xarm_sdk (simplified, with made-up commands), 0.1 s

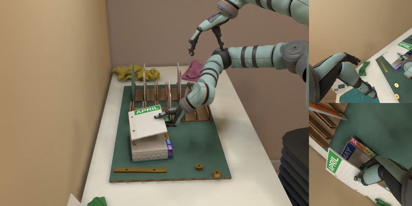R 604 -282 130, 95 -29 -8, -8 1 -100, 0, tips 13 34 104, 21 43 106, 6 44 104. L 484 -98 444, 0 0 -100, -100 0 0, 81, tips 13 10 103, 18 -89 104, 3 -90 105. Base. Camera 875 928 800, -19 -88 -44, -97 23 -3
right.set_servo_cartesian([603.5, -282.5, 130.2, -94.7, -0.9, -107.1])
right.set_gripper_position(0)
right.move_thumb(13.0, 33.6, 103.9)
right.move_index(20.7, 43.4, 105.8)
right.move_middle(5.7, 44.3, 104.4)
left.set_servo_cartesian([483.9, -98.2, 444.4, 179.9, 0.1, -90.0])
left.set_gripper_position(850)
left.move_thumb(12.7, 10.3, 103.3)
left.move_index(17.8, -89.0, 104.3)
left.move_middle(3.4, -89.5, 105.3)
base.move(0.0, 0.0, 0.0)

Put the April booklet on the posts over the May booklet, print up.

right.set_servo_cartesian([602.9, -281.6, 124.1, -93.4, 0.4, -107.1])
right.set_gripper_position(2)
right.move_thumb(20.3, 69.7, 80.9)
right.move_index(13.7, 22.7, 94.7)
right.move_middle(3.3, 28.3, 94.0)
left.set_servo_cartesian([484.2, -98.0, 444.2, 179.9, 0.1, -90.0])
